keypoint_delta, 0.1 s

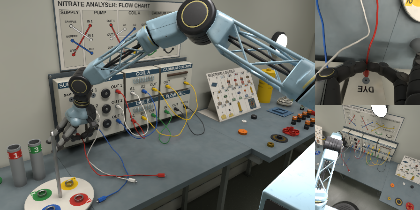R -308 542 965, -16 97 20, -77 0 -63, 0, tips 0 -14 158, 30 117 163, 0 9 160, -30 117 163. Base. Camera 652, 1 37 93, 100 -3 0

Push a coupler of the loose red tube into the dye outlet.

R501497501495497508488496503t500502499i500502498m500495497r500502498 B500500500
